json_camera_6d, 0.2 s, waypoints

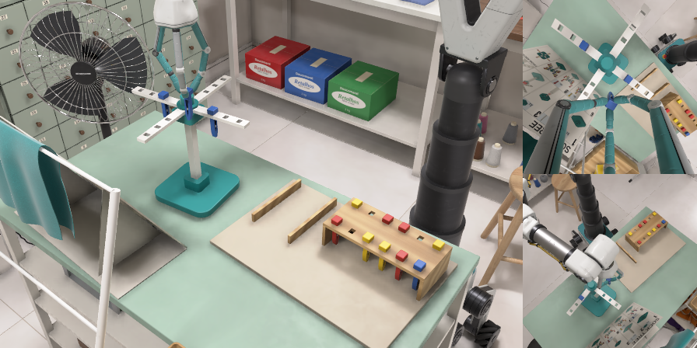R -157 -176 1168, 3 79 61, 90 24 -36, 14, tips 0 -11 199, 13 8 200, -12 7 200. Base. Camera 907, -2 -79 -61
{"arm": {"position": [-0.157, -0.176, 1.168], "rotation": [0.431, -0.559, 0.708, 0.901, 0.237, -0.362], "gripper": 0.014, "thumb": [0.000, -0.011, 0.199], "index": [0.013, 0.008, 0.200], "middle": [-0.012, 0.007, 0.200]}, "base": [0.000, 0.000, 0.000]}

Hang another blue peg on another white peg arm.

{"arm": {"position": [-0.204, -0.187, 1.183], "rotation": [0.522, -0.528, 0.670, 0.853, 0.297, -0.430], "gripper": 0.000, "thumb": [0.000, -0.001, 0.195], "index": [-0.005, 0.000, 0.193], "middle": [0.006, -0.001, 0.193]}, "base": [0.000, 0.001, 0.000]}
